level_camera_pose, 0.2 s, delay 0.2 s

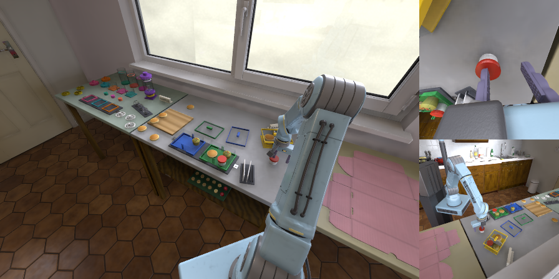R 323 615 564, -1 100 0, 85 1 -52, 51. Base. Head -18 42. Camera 1460, 0 67 74, 100 0 0
R581654391499600500585501448051 B500500500 E500500

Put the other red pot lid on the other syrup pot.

R576652394499600500585501448051
